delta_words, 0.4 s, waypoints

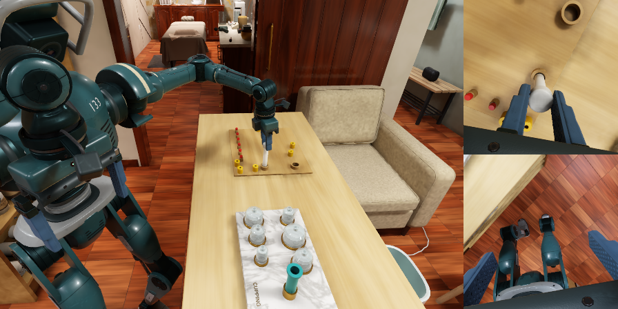R -215 306 286, 0 100 0, -48 0 -88, 110. L 129 520 820, 12 99 4, 29 1 -96, 26. Base. Camera 637, 0 57 82, 100 0 0

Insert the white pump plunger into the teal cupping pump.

R right 0 L right 1 up 43 near 37 cw 3 close 8 B500500500
